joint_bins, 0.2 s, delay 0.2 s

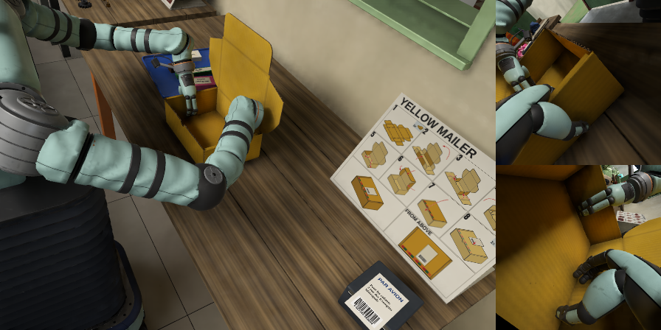R joints 64 33 -56 75 93 -57 -38, 588 -37 30, 34 0 -94, 1 100 0, 45, tips 13 10 104, 18 68 105, 4 69 105. L joints 47 41 -35 87 110 -88 -29, 502 141 24, 0 1 -100, 0 100 1, 6, tips 13 -39 103, 17 -58 104, 4 -58 105. Torso joints 219. Base. Camera 115 -764 776, 42 57 -70, 87 -48 12

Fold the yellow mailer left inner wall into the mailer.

128 128 128 127 128 128 128 143 128 128 128 128 128 128 128 128 128 128 128 128 128 128 128 128 0 128 128 128 128 128 128 128 128 128 128 128 128 128
